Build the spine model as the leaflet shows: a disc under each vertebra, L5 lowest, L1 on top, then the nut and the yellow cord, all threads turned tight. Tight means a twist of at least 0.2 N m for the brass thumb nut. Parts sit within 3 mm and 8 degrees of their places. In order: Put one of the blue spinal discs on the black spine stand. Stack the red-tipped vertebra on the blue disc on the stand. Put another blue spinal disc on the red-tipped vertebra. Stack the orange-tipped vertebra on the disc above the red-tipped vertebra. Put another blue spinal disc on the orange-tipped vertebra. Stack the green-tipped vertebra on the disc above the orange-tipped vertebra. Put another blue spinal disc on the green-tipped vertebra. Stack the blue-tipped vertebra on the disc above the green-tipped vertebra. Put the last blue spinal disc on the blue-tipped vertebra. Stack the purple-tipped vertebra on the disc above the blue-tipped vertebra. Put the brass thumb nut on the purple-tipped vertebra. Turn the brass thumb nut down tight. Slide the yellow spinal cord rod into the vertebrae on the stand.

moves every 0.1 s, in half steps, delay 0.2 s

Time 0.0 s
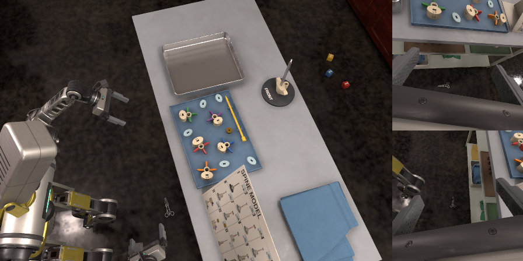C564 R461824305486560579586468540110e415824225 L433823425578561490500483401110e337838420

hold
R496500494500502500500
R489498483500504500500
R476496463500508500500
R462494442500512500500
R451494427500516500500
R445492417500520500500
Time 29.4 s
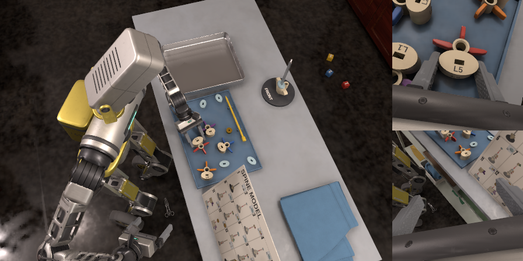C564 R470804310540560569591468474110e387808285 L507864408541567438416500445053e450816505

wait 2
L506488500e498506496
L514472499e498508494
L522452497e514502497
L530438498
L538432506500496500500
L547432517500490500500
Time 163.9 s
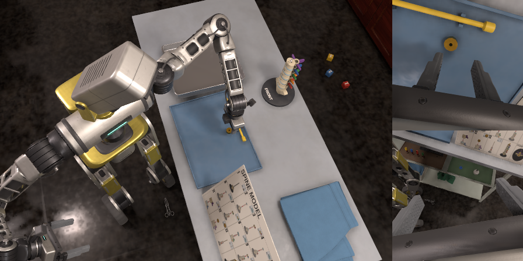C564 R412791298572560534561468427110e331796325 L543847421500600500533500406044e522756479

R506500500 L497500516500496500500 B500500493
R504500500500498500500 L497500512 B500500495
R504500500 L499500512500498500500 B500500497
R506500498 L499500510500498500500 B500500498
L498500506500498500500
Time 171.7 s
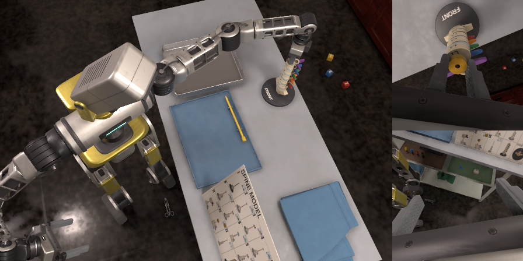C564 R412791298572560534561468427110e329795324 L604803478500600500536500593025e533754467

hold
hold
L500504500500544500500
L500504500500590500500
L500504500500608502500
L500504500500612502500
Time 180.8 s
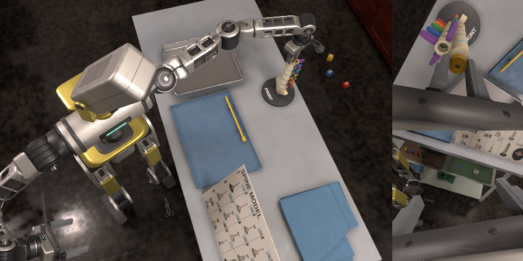C564 R412791298572560534561468427110e329795324 L604804478500600500411500454024e532753468

L500500500500612500500
L498500500500612500500
L498500500500612502500
L500500500500614502500
L500502500500614500500
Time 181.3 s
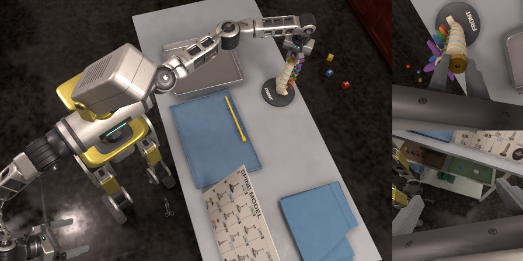C564 R412791298572560534561468427110e329795324 L604804478500600500422500563024e532753468

L498500500500588500500
L498500500500542502500
hold
hold
hold
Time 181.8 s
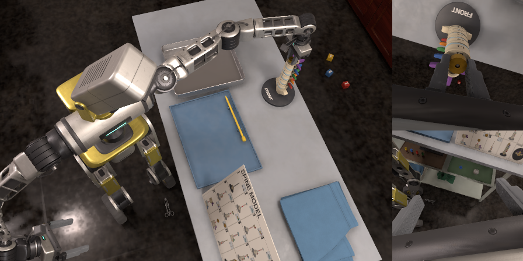C564 R412791298572560534561468427110e329795324 L604804478500600500463500593024e532753468

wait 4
L496500500502500500513
hold
hold
hold
L502502498498476500500
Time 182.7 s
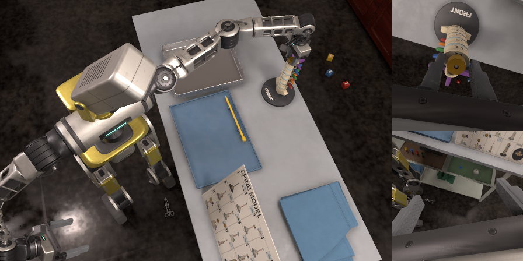C564 R412791298572560534561468427110e329795324 L603804478500600501463500593037e532752468

L502502498498430500500
L500500500500398500500
L500500500502390500500
L500500500500388500500
L500500500500386500500
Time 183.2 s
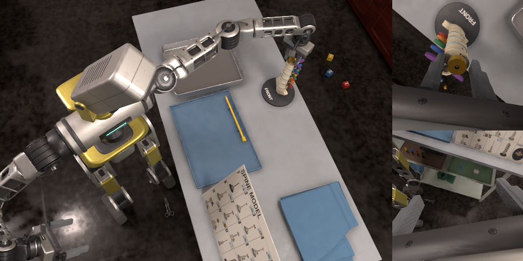C564 R412791298572560534561468427110e329795324 L603804478500600501414500551037e532753468

L500500500500386500500
L500500500500388498500
L500500500500388498500
L500498502500388500500
L500500500500388500500
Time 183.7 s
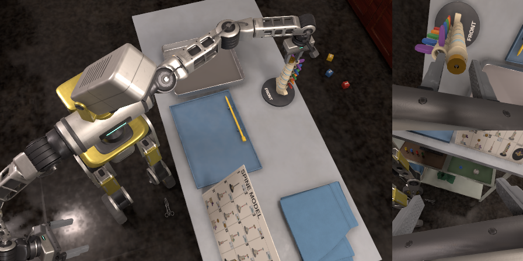C564 R412791298572560534561468427110e329795324 L603804478500600500419500441037e532752468

L500500498500388500500
L500500500500388500500
L500500500500388500500
L500500500500388500500
L500500500502386498500
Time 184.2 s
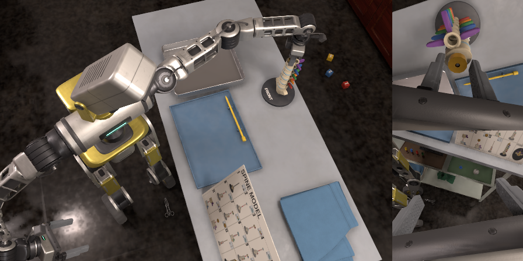C564 R412791298572560534561468427110e329795324 L603804478500600500501500400037e532752468

L500500500502386498500e498504504
L500500500500388500500
L500500500498388500500
L500500500500388500500
L500500500500388500500
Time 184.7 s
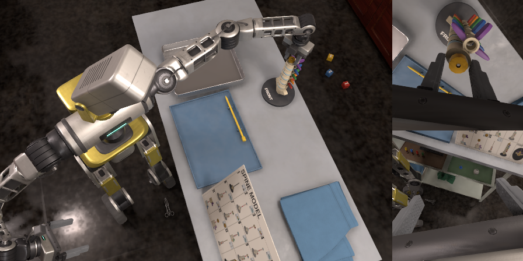C564 R412791298572560534561468427110e329796324 L603804477500600500588500452037e532753468

L500500500500388500500
L500500500500386500500
L500500500500386500500
L500500500500388500500
L500500500500388500500
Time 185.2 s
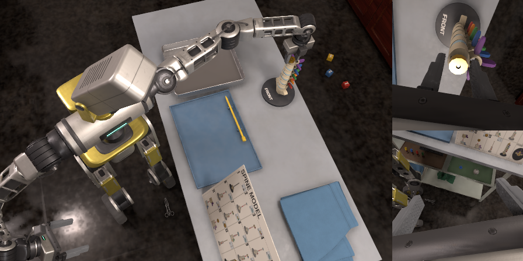C564 R412791298572560534561468427110e329796324 L604804478500600500579500562037e532753468

L500500500500414500500
L500500500500458500500
L500500500500488500463
hold
hold
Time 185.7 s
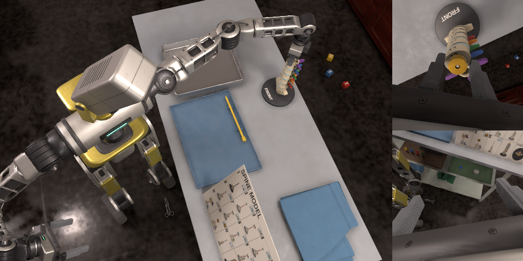C564 R412791298572560534561468427110e329796324 L604804478500600500539500592037e532753468

hold
L500500498500526500500
L500500498500572500500
L498502498500602500500
L498502498500612500500
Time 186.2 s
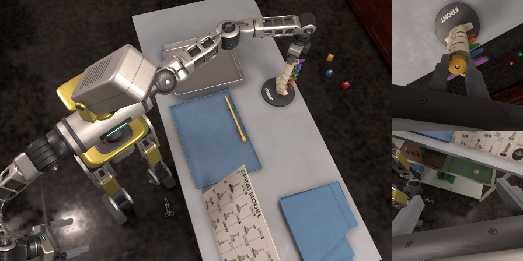C564 R412791298572560534561468427110e329796324 L604804478500600500560500580024e532752468

L498502498500614502500
L498502498500614502500
L498502498500614502500
L498502498500614502500
L498502498500614502500
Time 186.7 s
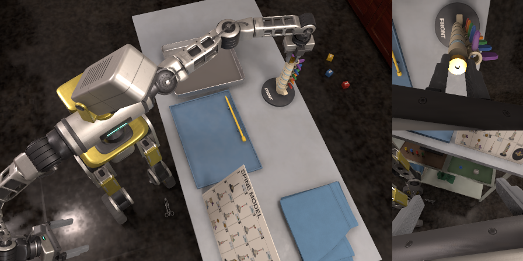C564 R412791298572560534561468427110e329796324 L604804478500600500597500478024e532752468

L496502498500614502500e500502504
L496502498500614502500
L496502498500614502500
L496502498502614502500
L496502498502614502500
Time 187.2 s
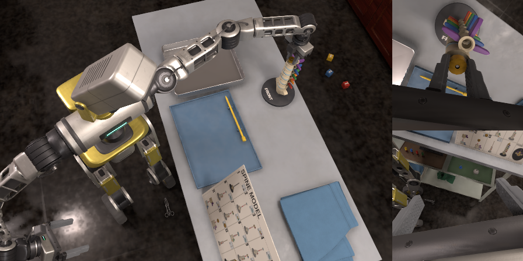C564 R412791298572560534561468427110e329795324 L604804478501600500529500404024e532752468

L496502500500614502500
L496502500500614502500
L496502500502614502500
L496502500502614502500
L496502500502614502500
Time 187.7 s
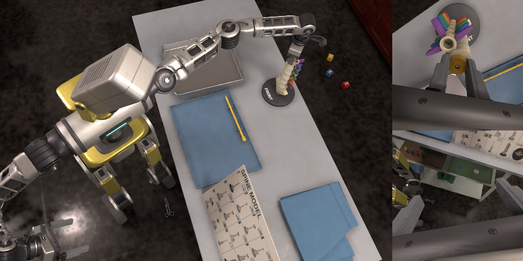C564 R412791298572560534561468427110e329795324 L604804477501600500430500428024e532752468

L496502500502614502500e500506502
L496502502502614502500
L496502502502614502500
L496502502502614502500
L498502502502614502500
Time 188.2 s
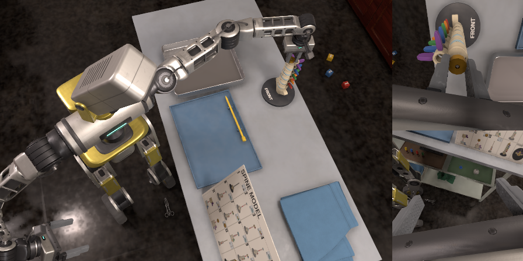C564 R412791298572560534561468427110e329795324 L604804477501600500403501526024e532753468

L498502502502614502500
L498502502502612502500
L498502500502588502500
L498502500502544502500
hold
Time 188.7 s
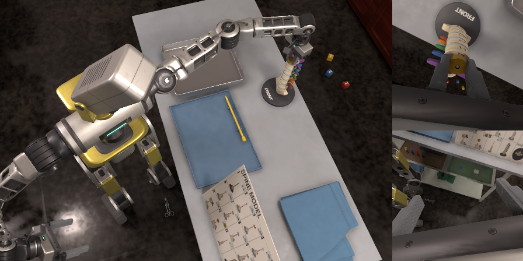C564 R412791298572560534561468427110e329795324 L604804477501600500459500591024e532752468

hold
L498502500500498500513
hold
hold
hold
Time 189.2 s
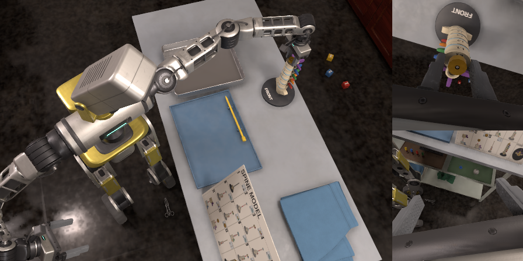C564 R412791298572560534561468427110e329795324 L603804477501600500463500593037e532752468

L500498500502492502500
L500500500500454500500
L502500500500412500500
L500500502500392500500
L500502500500388500500
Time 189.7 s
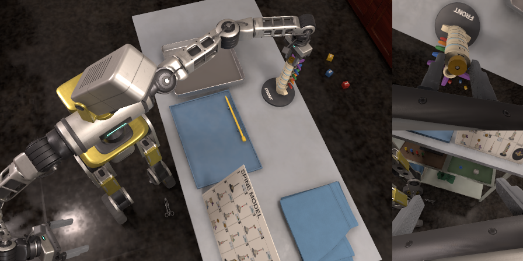C564 R412791298572560534561468427110e329795324 L603804478500600500434500575037e532752468

L500500500500388498500
L500500500500388498500
L500498500500386500500
L500498500500386500500
L500500500500388500500
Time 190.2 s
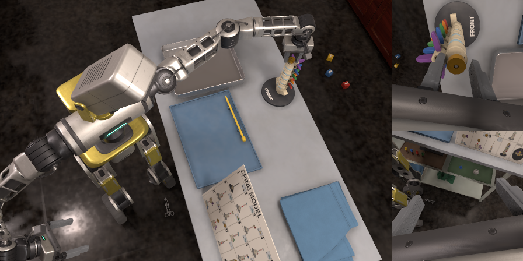C564 R412791298572560534561468427110e329795324 L603804478500600500402500480037e532752468

L500500500500388500500
L500500500500388500500
L500502500500388500500
L500500500500388498500
L500500500502386498500e498502504
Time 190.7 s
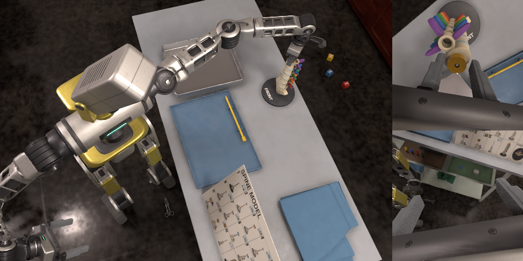C564 R412791298572560534561468427110e329795324 L603804478500600500480500402037e532752468

L500500500500386500500
L502500498500388500500
L500500502500388500500
L500500500500388500500
L500500500500388500500
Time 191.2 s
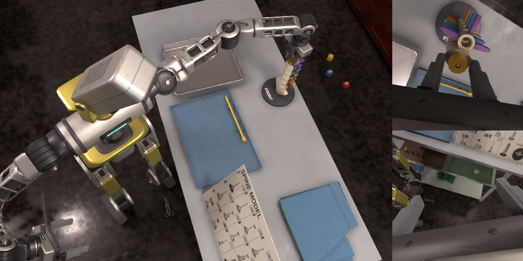C564 R412791298572560534561468427110e329796323 L603804478500600500575500434037e532752468

L500500500500388500500
L500500500500388500500
L498500500500388500500
L500500500500386500500
L500500500500386500500
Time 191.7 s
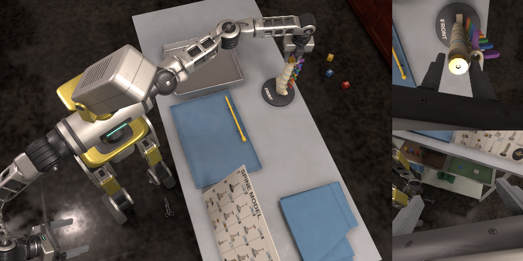C564 R412791298572560534561468427110e329796323 L603804478500600500597500523037e532752468

L500500500500388500500
L500500500502396500500
L500500500500434500500
L500500500500476500463
hold
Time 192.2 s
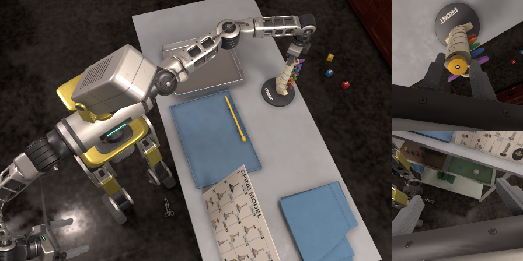C564 R412791298572560534561468427110e329796324 L604804478500600500540500592033e532752468

hold
hold
L500500498500508500500
L500500498500548500500
L500500498500590500500
L498500498500610500500e498504506
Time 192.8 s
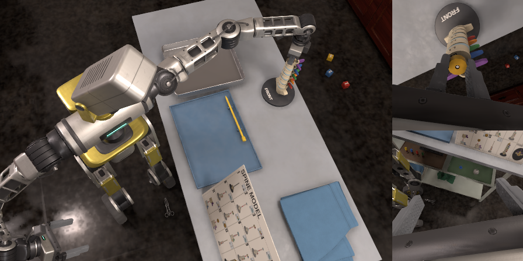C564 R412791298572560534561468427110e329796324 L604804478500600500545500589024e532751468

L498500498500614500500
L498500498500614500500
L498500498500614502500
L498500498500614502500
L498500498500614502500
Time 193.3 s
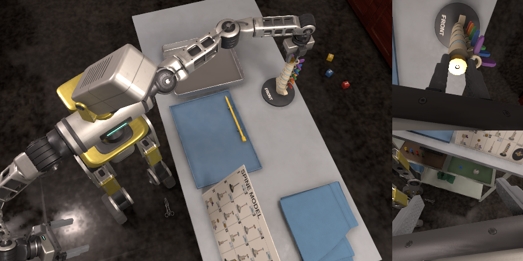C564 R412791298572560534561468427110e329795324 L604804478501600500600499509024e532752468

L498500498500614502500
L496500498500614502500
L496500498500616502500
L496500498500616502500
L496500498500614502500
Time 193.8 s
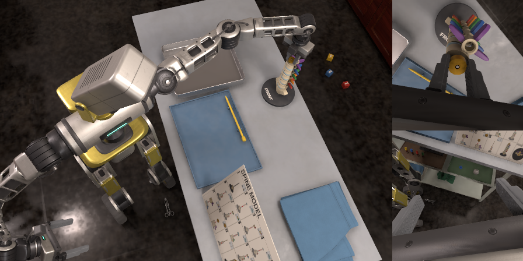C564 R412791298572560534561468427110e329795324 L604804478501600500557500418024e532752468

L496500498502614502500
L496500500502614502500
L496500500502614502500
L496500500502614502500
L496500500502614502500
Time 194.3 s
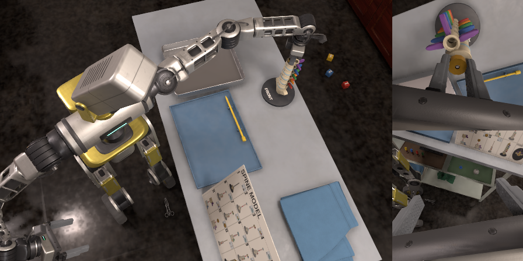C564 R412791298572560534561468427110e329795324 L604804477501600500456500410024e532752468

L496500500502614502500
L496500502502614502500
L496500502502614502500
L496500502502614502500
L498502502502614502500e498508502
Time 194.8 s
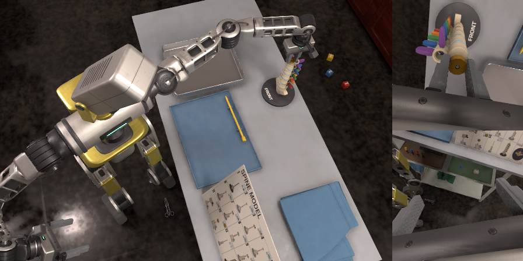C564 R412791298572560534561468427110e329795324 L604804477500600500400500505024e532751468

L498502502500614502500
L498502502500614502500
L498502502502606500500
L498502500502566500500
hold
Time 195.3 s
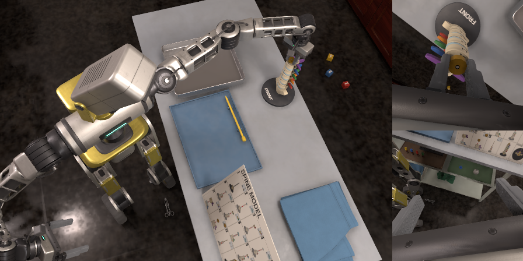C564 R412791298572560534561468427110e329795324 L604804477501600500454500589024e532752468

L500500500500504502500
hold
hold
L498500500500498500513
hold
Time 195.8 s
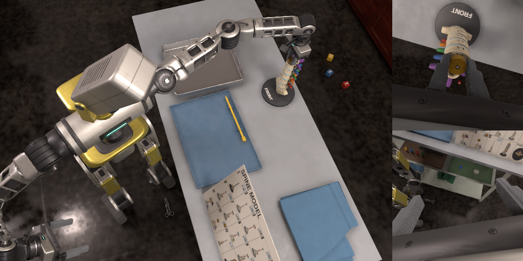C564 R412791298572560534561468427110e329795324 L604804478500600500464500593024e532752468

hold
hold
L500502500500492500500
L500502500500454500500
L500500500500412500500
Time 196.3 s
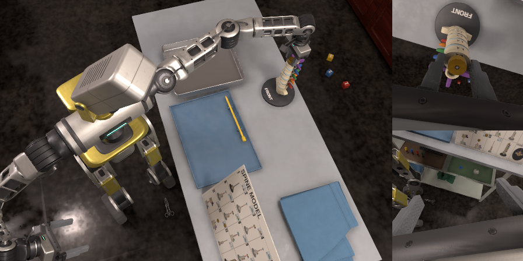C564 R412791298572560534561468427110e329795324 L603804477500600500462500593037e532752468

L500498500500392500500
L500500500500388500500
L500500500500386500500
L502500500500386500500
L500500500500388500500
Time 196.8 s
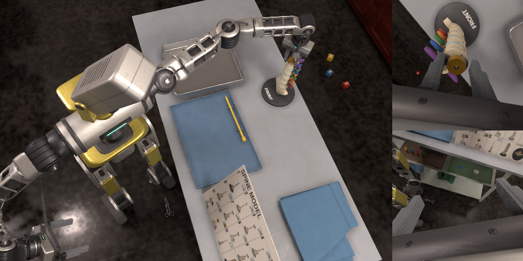C564 R412791298572560534561468427110e329795324 L603804477500600500402500521037e532752468

L500500500500388500500
L500500500502388500500
L500500500500388500500
L500500500500388498500
L500500502502388498500
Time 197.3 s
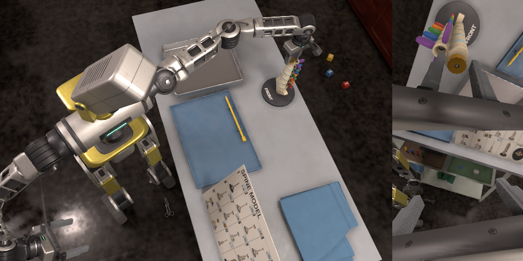C564 R412791298572560534561468427110e329795324 L603805477500600500426500433037e532752468

L500500500500388500500e502506500
L502500500500386500500
L500500500500386500500
L498500500500388500500
L500500500500388498500
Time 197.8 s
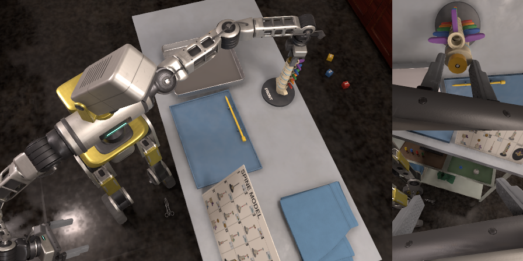C564 R412791298572560534561468427110e329795324 L604805478500600500522500403037e532752468

L500500500500388500500
L500500500500388500500
L500500500500388500500
L500500500500388500500
L500500500500386500500
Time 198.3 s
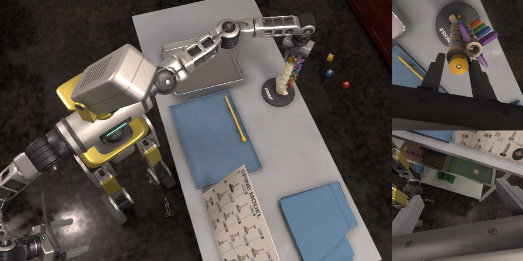C564 R412791298572560534561468427110e329795324 L603805478500600500596500471037e532751468

L500500500500386500500
L500500500500388500500e500506502
L500500500500388500500
L500500498500396500500
L500500500502434500500
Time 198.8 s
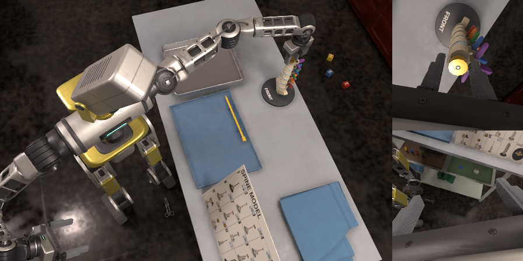C564 R412791298572560534561468427110e329795324 L604804478500600500564500577037e532752468

L500500500500476500463
L500500500
hold
hold
L500500498500508500500
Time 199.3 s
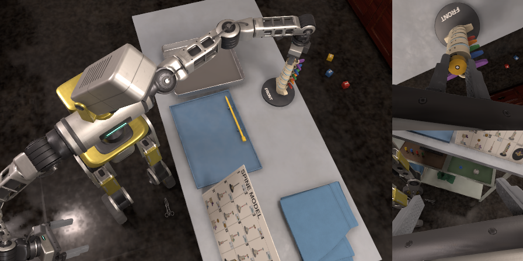C564 R412791298572560534561468427110e329795324 L604804478500600500539500592024e532752468

L500500498500548500500
L500500498500590500500
L500500498500610500500
L500500498500614500500
L498500498500614502500
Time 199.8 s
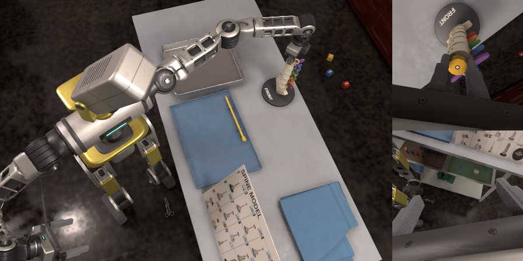C564 R412791298572560534561468427110e329795324 L604804478500600500575500566024e532752468

L498500498500614502500
L498500498500614502500
L498500498500614502500
L496500498500614502500
L496500498500614502500
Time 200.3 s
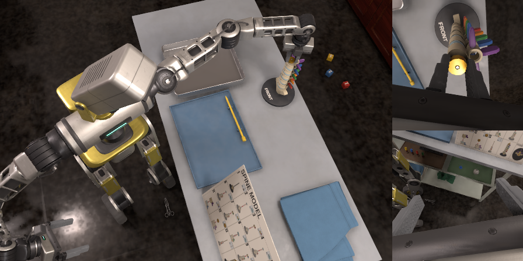C564 R412791298572560534561468427110e329795324 L604805478501600500590500457024e532752468

L496500498500614502500
L496500498502614502500
L496500498502614502500
L496500498500614502500e500506500
L496502500500614502500
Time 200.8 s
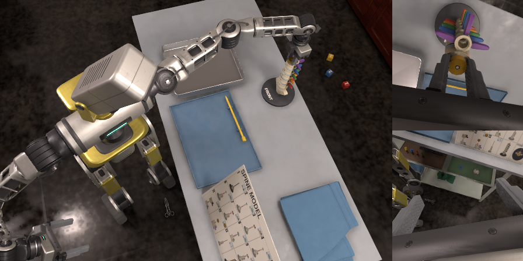C564 R412791298572560534561468427110e329795324 L604805478501600500507500400024e532751468

L496500500502614502500
L496502500502614502500
L496502500500614502500
L496502500502614502500
L496502502502614502500
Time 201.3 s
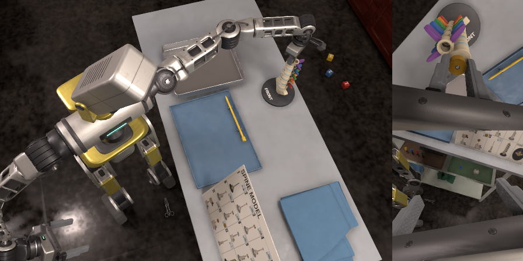C564 R412791298572560534561468427110e329795324 L604805477501600500423500436024e532752468

L496502502500616502500
L496502502500616502500
L498502502500614502500
L498502502502614502500
L498502502502616500500
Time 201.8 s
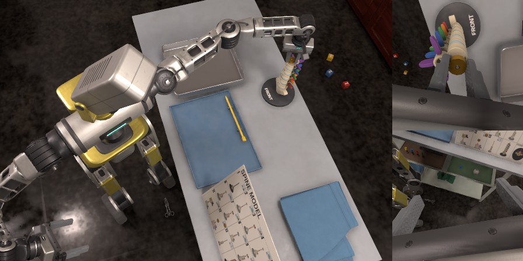C564 R412791298572560534561468427110e329795324 L604805477500600500406501535024e532752468

L498502502500608500500
L498502500500568502500
L498502500500526502500
hold
hold
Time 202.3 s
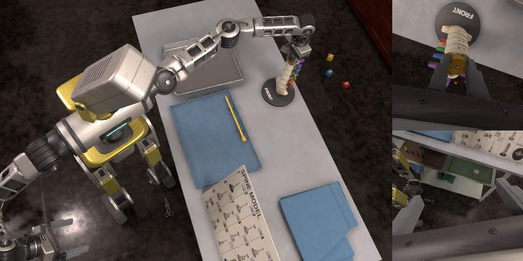C564 R412791298572560534561468427110e329795324 L604805477500600500461500592024e532751468

L500502500500504500513
hold
hold
hold
hold
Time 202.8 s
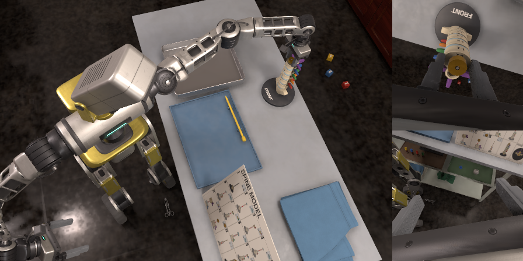C564 R412791298572560534561468427110e329795324 L603805477500600500463500593037e532751468

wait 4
L502498500
hold
L500500500
hold
L500500500500498500500
L500492500500492500500
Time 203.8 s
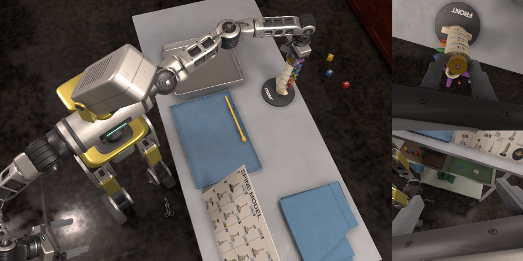C564 R412791298572560534561468427110e329795324 L604805478500600500463500593037e532752468

L500482500500486500500
L500464500500474500500
L500452498500460500492
L496450492500452500500
L491456487500452498500
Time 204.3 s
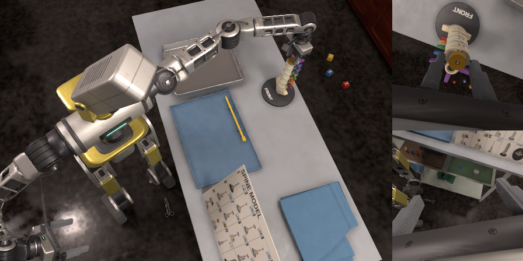C564 R412791298572560534561468427110e329795324 L604799478500600500449500586037e533752467

L487476479502460496500
L480500469500468498500
L471520456498470498500
L460538438498468496500
L449550427498464494500
